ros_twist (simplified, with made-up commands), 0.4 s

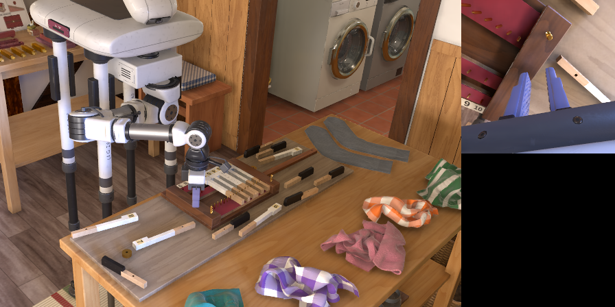R 632 -180 84, 0 0 -100, 72 -69 0, 22. Base. Camera 1625 -1131 1043, -58 64 -50, 71 70 7

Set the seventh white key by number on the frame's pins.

twist: {linear: {x: 0.025, y: -0.220, z: -0.013}, angular: {x: 0.01, y: 0.00, z: 1.26}}
gripper: {position: 0.022}
cmd_vel: {linear: {x: 0.000, y: 0.000}, angular: {z: 0.000}}
